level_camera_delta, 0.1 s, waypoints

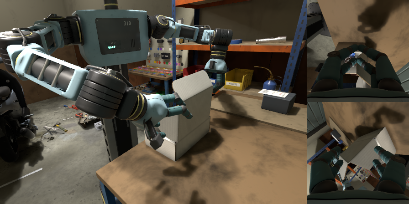R 36 218 388, 58 58 58, -75 65 10, 75, tips 19 -46 131, 19 45 131, -19 46 131, -19 -46 131. L 239 246 684, -18 97 -19, 73 0 -69, 0, tips 18 7 130, 19 -6 130, -19 -9 130, -19 4 130. Base. Camera 1257, -2 39 92, 100 6 0

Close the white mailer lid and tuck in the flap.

R516508516500493492499i500499500m500499500r500502500 L500500500501499500500t500498499i500504499m500503499r500498499 B500501500
